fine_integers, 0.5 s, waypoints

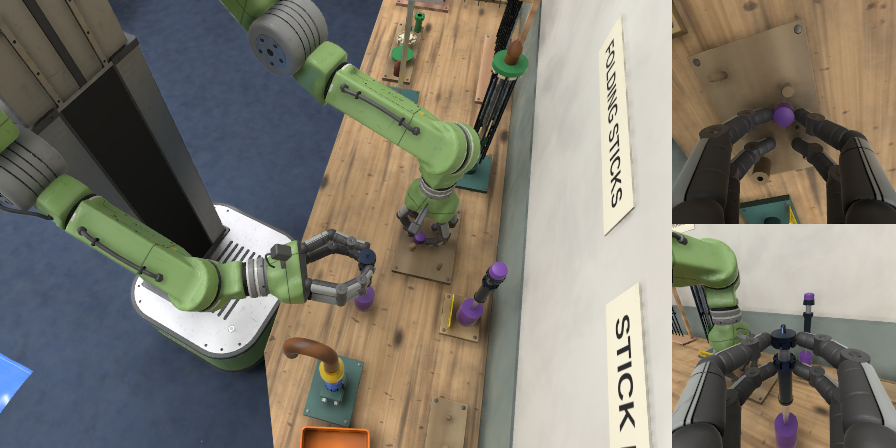R 513 -42 178, 79 61 -4, 61 -80 0, 23, tips 18 -19 146, 18 20 146, -18 17 145, -18 -15 145. L 557 150 25, 0 0 -100, -100 5 0, 21, tips 18 18 147, 18 -19 147, -18 -17 146, -18 17 147. Base. Camera 633 -322 832, -26 43 -87, 88 48 -2
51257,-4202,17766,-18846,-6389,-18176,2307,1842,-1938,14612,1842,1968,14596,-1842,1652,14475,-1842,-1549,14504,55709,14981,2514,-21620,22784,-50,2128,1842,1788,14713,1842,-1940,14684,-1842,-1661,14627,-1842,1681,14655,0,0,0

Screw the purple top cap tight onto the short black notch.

51216,-4166,17676,-18849,-6383,-18172,807,1843,-1336,14417,1842,1163,14346,-1842,1298,14369,-1842,-1219,14403,55950,14543,4514,-21618,22769,-62,332,1842,660,14323,1842,-407,14190,-1842,-518,14187,-1842,426,14194,-27,26,0
